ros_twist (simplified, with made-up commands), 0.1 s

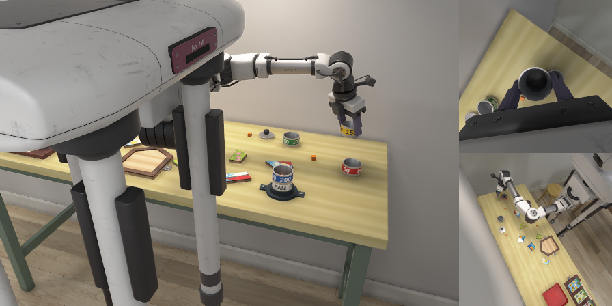R 698 -398 137, 26 -23 -94, -66 -75 0, 57. Base. Camera -456 -431 663, 81 31 -49, 35 -94 -1

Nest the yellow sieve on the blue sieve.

twist: {linear: {x: -0.051, y: 0.049, z: 0.014}, angular: {x: 0.01, y: 0.06, z: 0.00}}
gripper: {position: 0.047}
cmd_vel: {linear: {x: 0.000, y: 0.000}, angular: {z: 0.00}}
